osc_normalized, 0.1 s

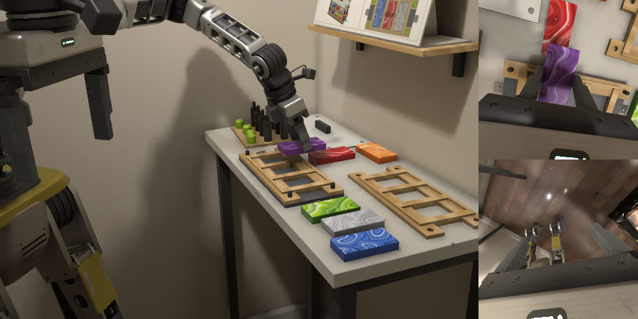R 348 -205 295, 0 0 -100, 0 -100 0, 110. L 407 485 64, 27 22 -94, 64 -76 0, 51. Base. Camera 701 -591 465, -36 86 -37, 93 37 -5

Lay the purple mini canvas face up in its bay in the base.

[0.000, 0.000, 0.000, 0.000, 0.000, 0.000, -1.00, -0.119, -0.022, -0.009, 0.000, 0.000, 0.000, 0.24, 0.000, 0.000, 0.000]
